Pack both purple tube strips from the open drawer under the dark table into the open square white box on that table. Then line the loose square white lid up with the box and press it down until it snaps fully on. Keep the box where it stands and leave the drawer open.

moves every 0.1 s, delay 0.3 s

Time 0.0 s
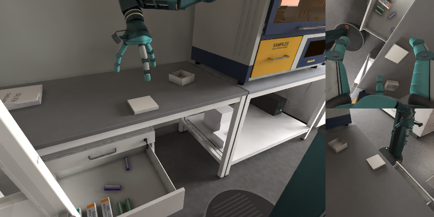C531 R477552409500600500457500590148t500416653i573542653m427542653e533488410

hold
R496498496501503501500t500506500i495497500m505497500
R489494489501509502500t500512500i490494500m510494500
R481490481502516503500i490494500m510494500
R474486475503521504500t500509500i491495500m509495500
R472484471502523504500t500506500i491495500m509495500
R472483471501523505500t500505500i491495500m509495500
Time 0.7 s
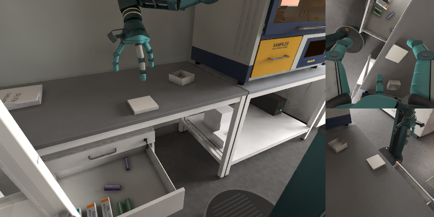C531 R474551406498600501465498594135t500424653i566538653m434538653e533489409

R475485474501521505500t500505500i491495500m509495500
R480487478500518505500t500507500i491495500m509495500
R485489484500514504500t500508500i490495500m510495500
R489493489500510503500t500508500i490494500m510494500
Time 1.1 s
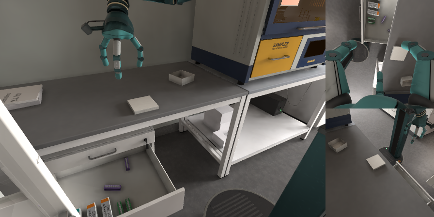C531 R462544394494600506497494600113t500433653i555532653m445532653e531486402

R493495493500506502500t500508500i490494500m510494500
Rt500508500i496498500m504498500
R499499499500501501500t500508500i496497500m504497500
Rt500508500
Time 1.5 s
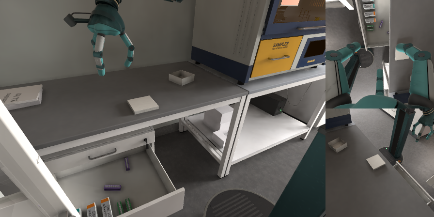C531 R457540388490599507516494599091t500441653i544526653m456526653e531486397

Rt500500499i497498499m503498499
Rt500508498i487493497m513493497
Rt500503500i499500500m501500500
Rt500505500i496497500m504497500
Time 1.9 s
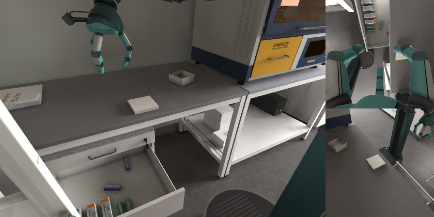C531 R456540387490599508518494598077t500451653i539523653m461523653e531487397

Rt500501501i506503501m494503501
R500501500
R500503500e499500500
R500506500e499504500
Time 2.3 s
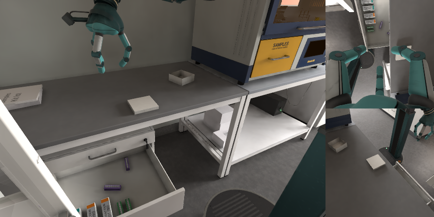C531 R456540387489599507518494598066t500455652i534520652m466520652e531487397

R500510500e499509500
R500514500e499514500
R500516500e500517500
R500519500e500518500
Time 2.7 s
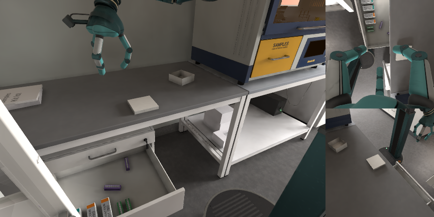C531 R456542387490599507518494598072t500456653i538522652m462522652e531487397

R501523500e499519501
R501521500e499518501
R500518500e499516501
R500516500500500500500e499516500
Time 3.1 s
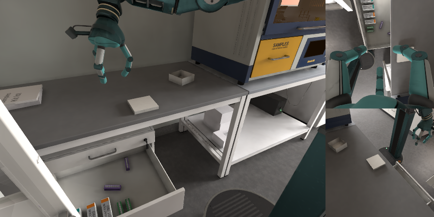C531 R456549387490599507518494598072t500456653i538522652m462522652e531494397

R500516500e499517500
R500519500e500520500
R500521500e500521500
R501521500e500522500
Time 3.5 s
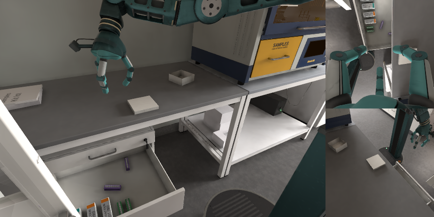C531 R456558387490599507518494598072t500456653i538522652m462522652e531501397

R500519500e500520500
R500520500e500520501
R500521500e500521501
R501521500e500521501
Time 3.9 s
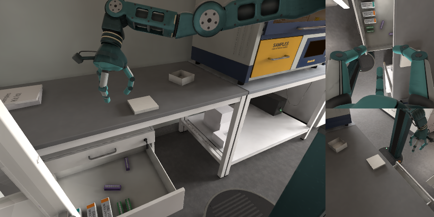C531 R456566387490599507518494598072t500456653i538522652m462522652e531510397

R500519500e500519500
R500520500e500519500
R500519500e500519500
R501519500e500519501
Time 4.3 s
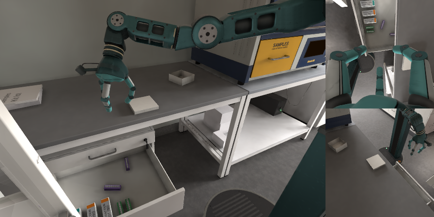C531 R456575387490599507518494598072t500456653i538522652m462522652e531518397

R500517501e500517501
R500517501e500518501
R500519500e500520500
R500519500e500520500
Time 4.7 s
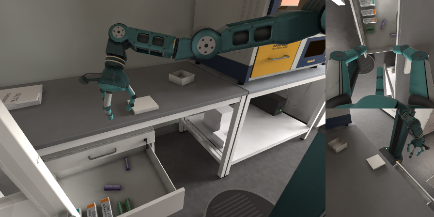C531 R456583387490599507517494598072t500456653i538522652m462522652e531526397

R500520500e500520500
R500520500e500520500
R501520500e500521500
R501520500e500520500
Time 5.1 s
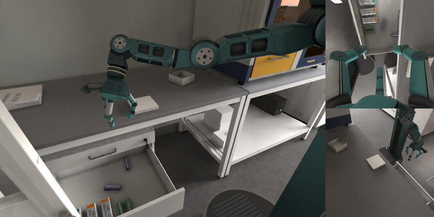C531 R456590387490599507518494598072t500456653i538522652m462522652e531534397

R500518500e500518500
R500518500e500518500
R500517500e500518500
R500518500e500518500
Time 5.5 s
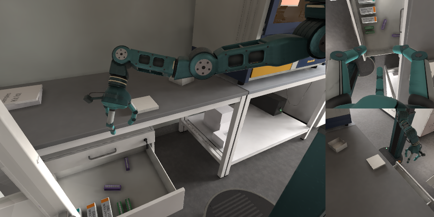C531 R456599387490599507518494598072t500456653i538522652m462522652e531543397

R500519500e500519500
R500519500e500519500
R500519500e500519500
R500520500e500520500
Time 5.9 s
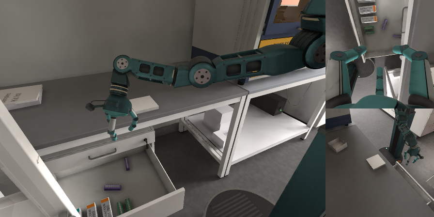C531 R456607387490599507518494598072t500456653i538522652m462522652e531550397

R500519500e500521500
R500521500e500522500
R500522500e500522500
R501523500e500522500
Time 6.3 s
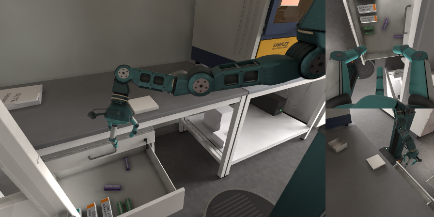C531 R456615387490599507518494598072t500456653i538522652m462522652e531558397

R500519500e500519500
R500519500e500519500
R500519500e500520500
R501520500e500521500
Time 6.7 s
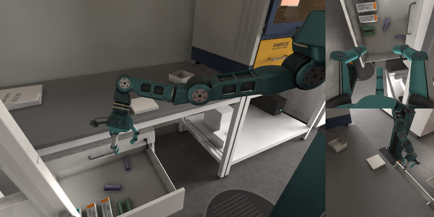C531 R456624387490599507518494598072t500456653i538522652m462522652e531567397

R500519500e500519500
R500518500e500519500
R500517500e500519500
R500514500e500519500
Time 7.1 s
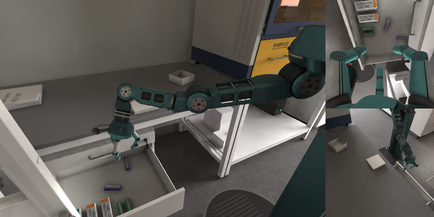C531 R456632387490599507518494598072t500456653i538522652m462522652e531576397

R500511500e500515500
R500507500e500509500
Re499503500
hold
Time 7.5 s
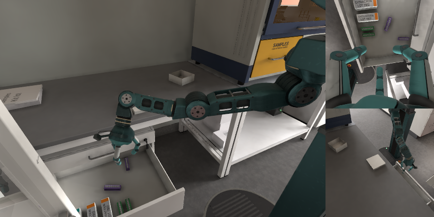C531 R456639387490599507517494598072t500456653i538522652m462522652e531584397

hold
hold
R500502500
R500506500e500505500
R501510500e500511500
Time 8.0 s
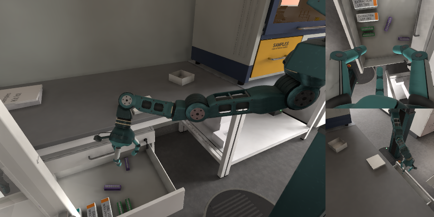C531 R456640387490599507517494598072t500456653i538522652m462522652e531586397

R501515500e500516500
R500519500e500517500
R500524500e500518500
R500521500e500518500
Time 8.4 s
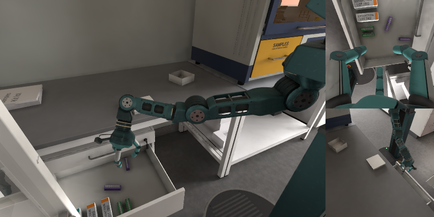C531 R456643387490599507517494598072t500456653i538522652m462522652e531588397

R500518500e500517500
R500517500e500517500
R500517500e500517500
R500518500e500518500
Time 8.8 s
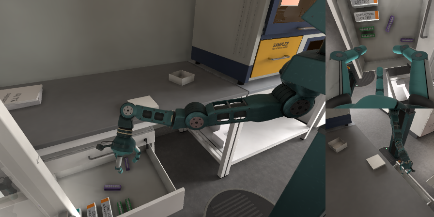C531 R456652387490599507518494598072t500456653i538522652m462522652e531595397

R500518500e500519501
R500519500e500520501
R500519500e500520501
R500520500e500520500
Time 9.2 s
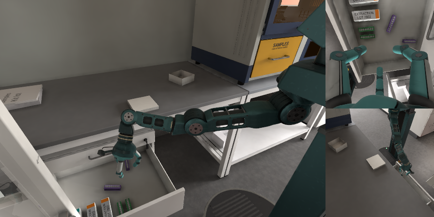C531 R456659387490599507518494598072t500456653i538522652m462522652e531603397

R500521500e500520500
R500521500e500521500
R500521500e500522500
R500521500e500522501
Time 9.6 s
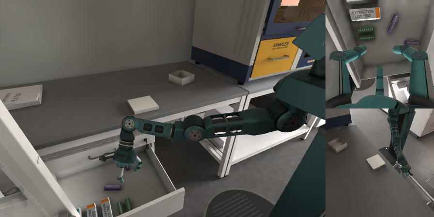C531 R456667387490599507518494598072t500456653i538522652m462522652e531611397

R500521500e500522501
R501522500e500522501
R501519500e500520500
R500517500e500518500
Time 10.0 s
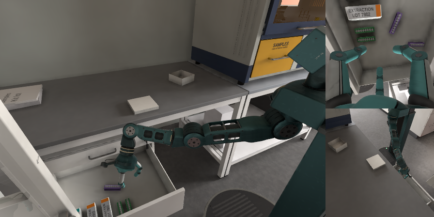C531 R456676387490599507518494598072t500456653i538522652m462522652e531620397

R500518500e500519500
R500520500e500519501
R500520500e500519501
R500519500e500519501
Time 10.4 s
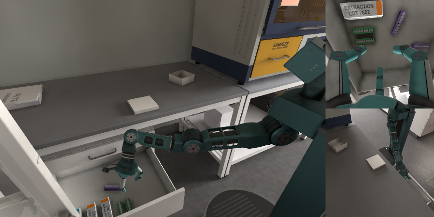C531 R456684387490599507518494598072t500456653i538522652m462522652e531628397

R500518500e500519500
R500519500e500519500
R500519500e500519500
R500518500e500519501
